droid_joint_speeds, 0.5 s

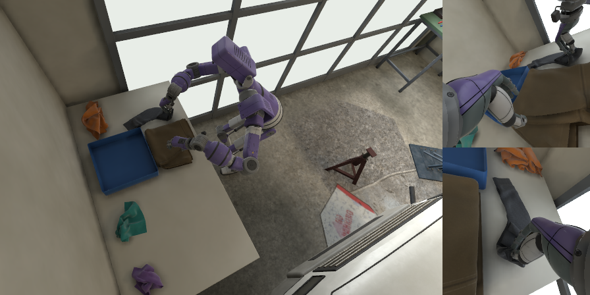R joints 90 23 -58 96 43 -106 78, 539 -65 56, -29 13 -95, 87 -37 -32, 0, tips 15 43 123, 21 57 125, 4 56 125, -13 53 122. L joints 75 72 -35 115 78 -59 6, 526 265 164, 15 -8 -99, -85 50 -17, 51, tips 15 -14 124, 21 -80 126, 4 -80 126, -12 -81 122. Torso joints 368. Base. Camera 601 943 1469, -22 -43 -87, -97 20 15

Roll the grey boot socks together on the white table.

[0.16, -0.17, 0.15, -0.79, 0.33, 0.04, -0.46, 1.00, 0.000, 0.000, 0.000, 0.000, 0.000, 0.000, 0.000, 0.000, 0.000, 0.000, 0.000, 0.000, 0.00, 0.00, 0.00, 0.00, 0.00, 0.00, 0.00, 0.46, 0.000, 0.000, 0.000, 0.000, 0.000, 0.000, 0.000, 0.000, 0.000, 0.000, 0.000, 0.000, 0.000, 0.000, 0.000, 0.000]
